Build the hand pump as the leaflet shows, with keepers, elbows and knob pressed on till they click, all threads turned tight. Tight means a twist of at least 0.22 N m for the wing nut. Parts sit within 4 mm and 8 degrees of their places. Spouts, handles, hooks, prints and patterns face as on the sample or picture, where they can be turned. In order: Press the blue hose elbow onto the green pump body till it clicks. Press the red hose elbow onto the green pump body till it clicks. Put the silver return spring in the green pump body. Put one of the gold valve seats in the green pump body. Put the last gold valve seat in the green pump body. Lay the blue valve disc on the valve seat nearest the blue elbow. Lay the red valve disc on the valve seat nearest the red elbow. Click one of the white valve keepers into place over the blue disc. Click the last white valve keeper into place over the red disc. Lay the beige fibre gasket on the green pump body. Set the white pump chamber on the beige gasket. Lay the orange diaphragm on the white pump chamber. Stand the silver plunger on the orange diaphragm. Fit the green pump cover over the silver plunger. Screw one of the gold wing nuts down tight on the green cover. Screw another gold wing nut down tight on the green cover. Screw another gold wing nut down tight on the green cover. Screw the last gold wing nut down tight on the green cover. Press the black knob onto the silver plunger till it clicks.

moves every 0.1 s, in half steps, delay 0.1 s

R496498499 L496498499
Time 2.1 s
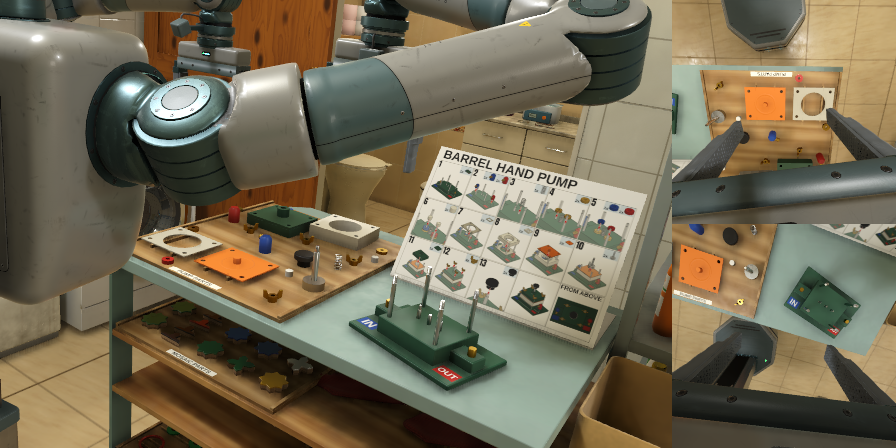C519 R519556492500600500590500456128e568503424 L449568550500600500410500544128e367510572

R496494499 L496494499
R496486499e499490504 L496486499e502490500
R498472498e499476504 L498474500e502478500
R498458498e499460504 L498458498e502462500
R497446497e499452504 L498446498e502452500
R496438499e499446506 L497438497e502448500
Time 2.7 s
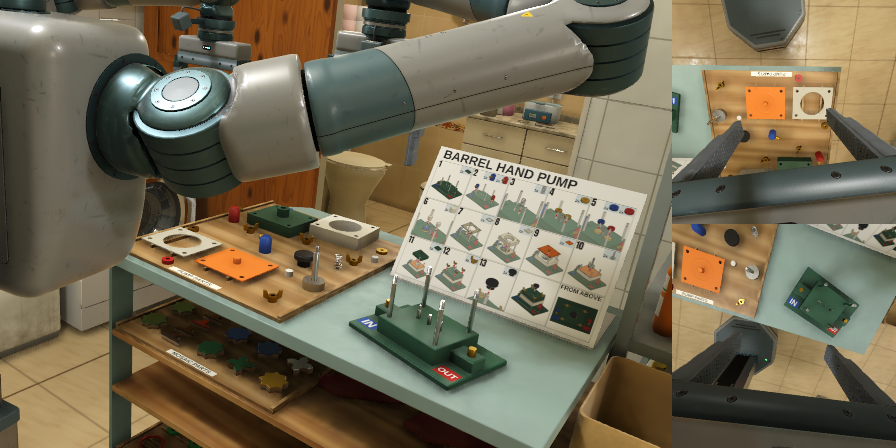C519 R519552492500600500590500456128e568499424 L449565550500600500410500544128e367507572

R496436499e499444506 L496436499e502446500
R496436499e499444506 L496438499e502446500
R496444499e499446504 L498444500e502448500
R496446499e499448504 L498446500e502450500
R498450500e501450504 L498450500e502452500
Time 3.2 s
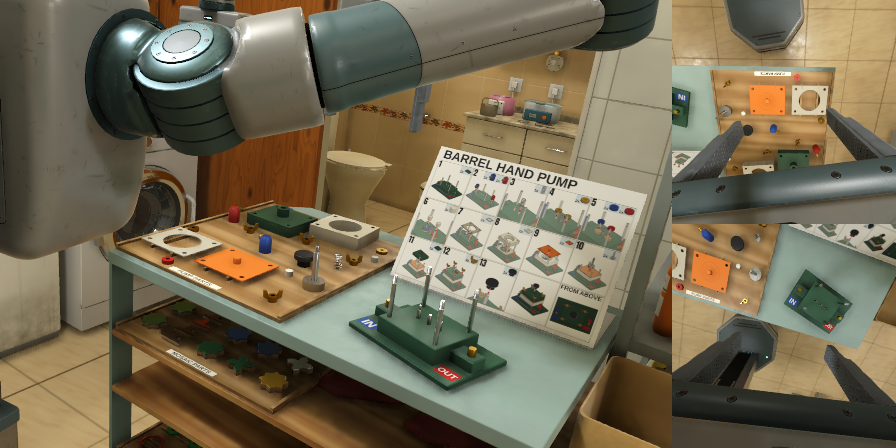C519 R519540492500600500590500456128e568487424 L449552550500600500410500544128e368495572

R498444500e501448504 L497446497e502450500
R496442499e501448504 L497444497e502448500
R496442499e499446504 L497444497e500448500
R497448497e499450504 L496448499e500452500
R497450497e499452504 L496450499e502456500
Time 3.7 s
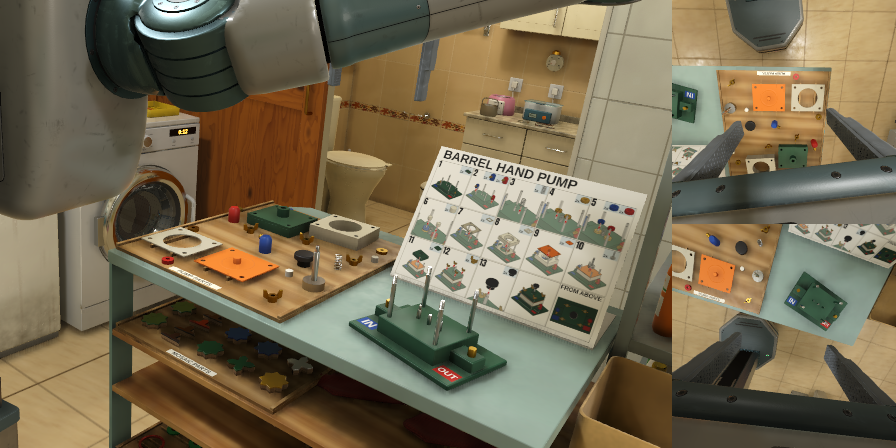C519 R519528492500600500590500456128e568476424 L449541549500600500410500544128e368483572

R496452499e501454504 L496452499e502458502
R496448499e501450506 L498448500e502454500
R496448499e501450504 L498448500e502452500
R496448499e501450504 L496448499e502450500
R497454497e501452504 L497454497e502454502
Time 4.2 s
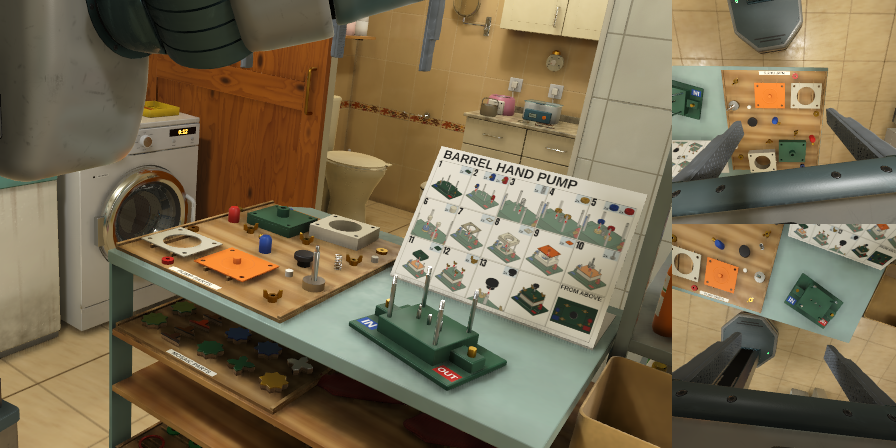C519 R519518492500600500590500456128e568465424 L449530550500600500410500544128e368473572

R497462497e501458504 L497464497e502462502
Re501472504 L496478499e502478502
R498490500 L496490499
hold
hold
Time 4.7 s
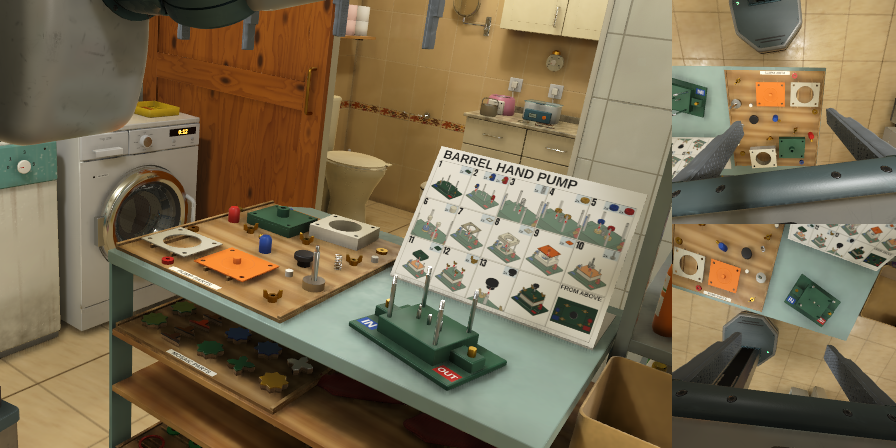C519 R519511492500600500590500456128e568458424 L449523550500600500410500544128e368465572

hold
hold
B500500499
B500500494
B500500486
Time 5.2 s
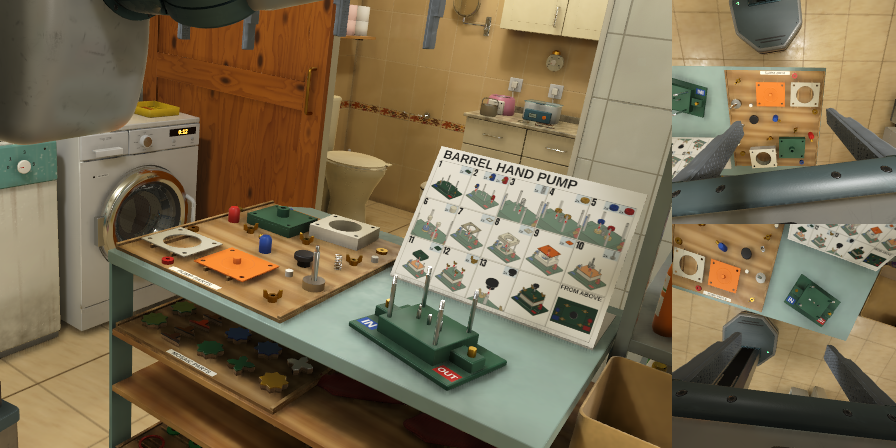C519 R519511492500600500590500456128e568458424 L449523549500600500410500544128e368465572

B500500477
B500500468
B500500459
B500500451
B500500444
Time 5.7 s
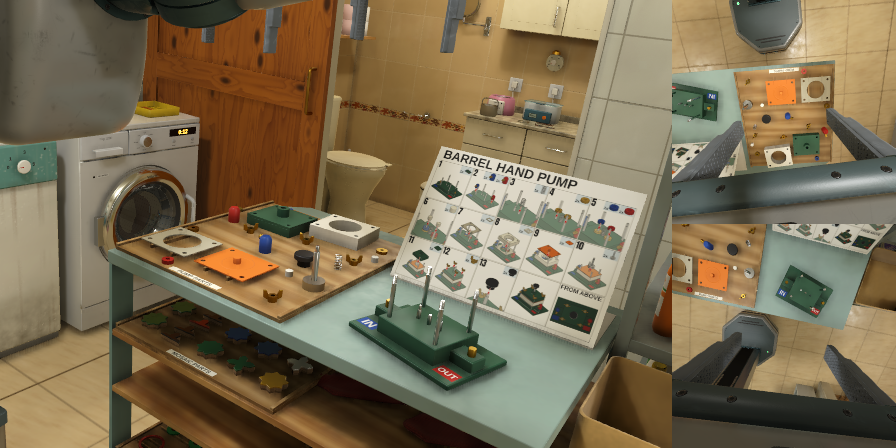C519 R525511479500600500584500446128e567458409 L462523544500600500416500554128e381465575

B500500437
B500500430
B500500425
B500500421
B500500417
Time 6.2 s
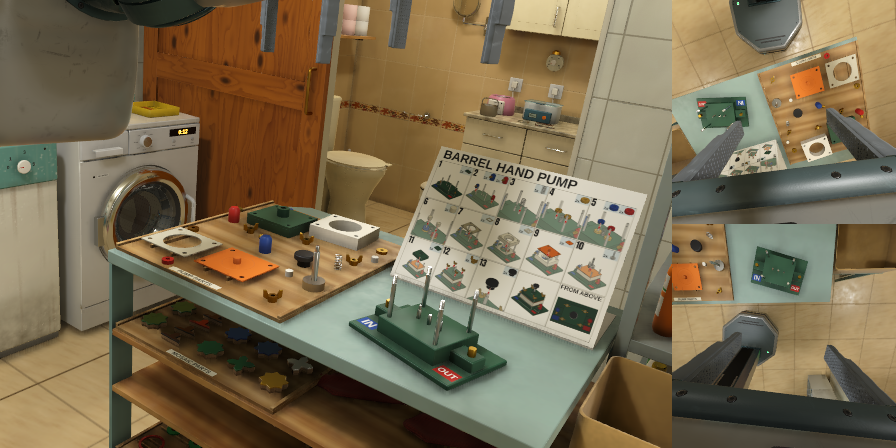C519 R535511449500600500569500428128e559458373 L489523527500600500431500572128e416465577

B500500414
B500500413
B500500413
B500500413
B500500414
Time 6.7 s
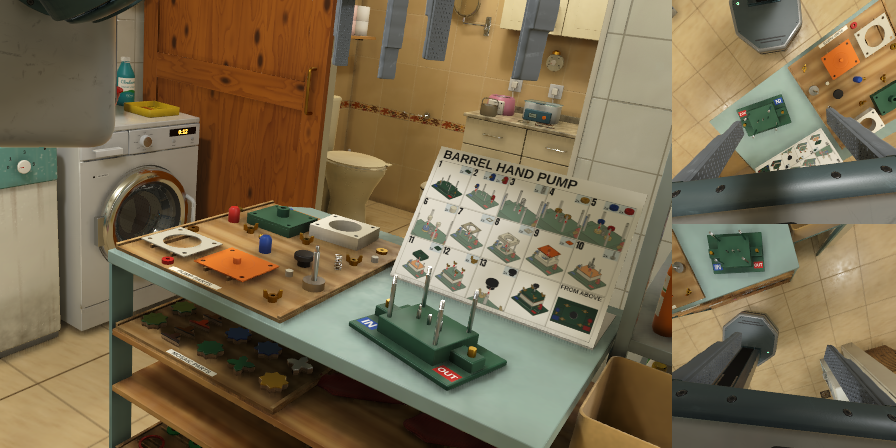C519 R535511409500600500544500410128e536458329 L515523497500600500456500590128e460465567

B500500417
B500500420
B500500424
B500500429
B500500436
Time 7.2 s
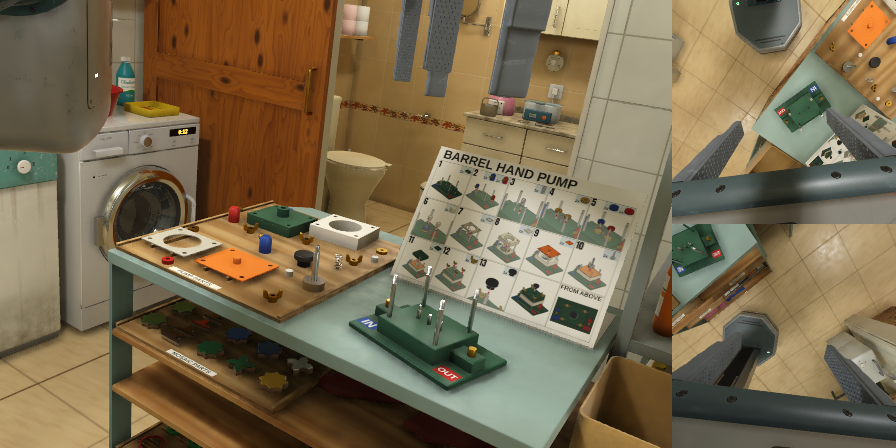C519 R525511373500600500517500401128e502458296 L531523463500600500483500599128e499465545

B500500443
B500500450
B500500457
B500500466
B500500475
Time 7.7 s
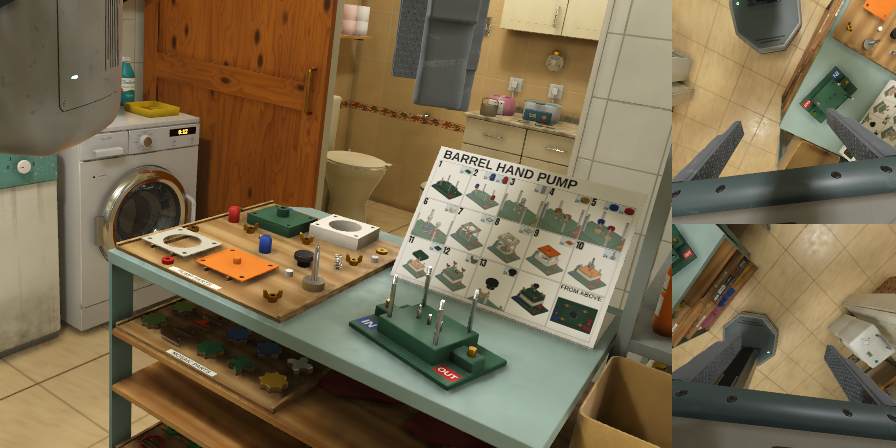C519 R513511352500600500498500400128e475457279 L536523440500600500502500600128e520465524

B500500484
hold
hold
hold
L493506515500494500460 B500500500
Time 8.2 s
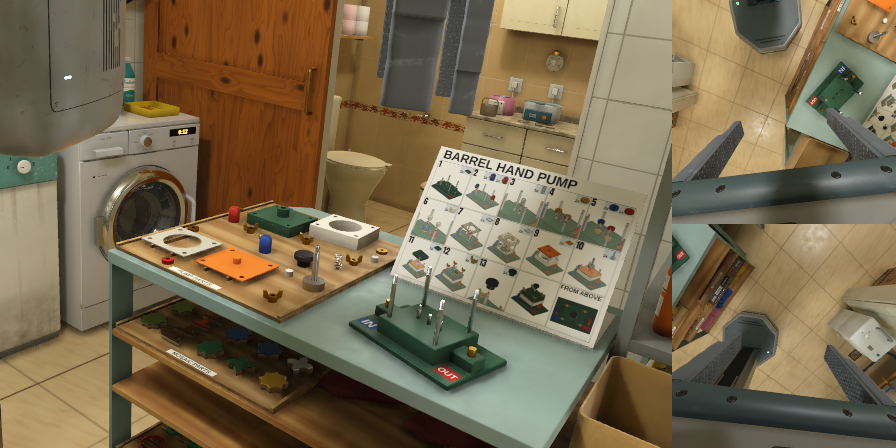C519 R510511348500600500494500400128e467457276 L536523435500600500506500600128e525465518

L486516527500488500460
L474532553500476500460
L464546578498468500460
L457560601498458500468
L452570614500452500500
